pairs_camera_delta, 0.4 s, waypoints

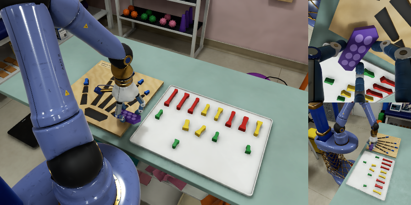R -97 37 920, 1 71 71, 44 -64 63, 50, tips 0 -35 147, 27 17 146, -27 16 146. Base. Camera 741, -1 -71 -71

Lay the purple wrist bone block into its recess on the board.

position x=-101 y=-24 z=+25 rotation rx=-0.1 ry=+1.4 rz=+2.0 grip=-15 thumb thumb_x=+0 thumb_y=+4 thumb_z=-1 index index_x=-1 index_y=-3 index_z=+0 middle middle_x=+0 middle_y=-3 middle_z=+0 | base forward=+0 left=+0 turn_left=+0.0
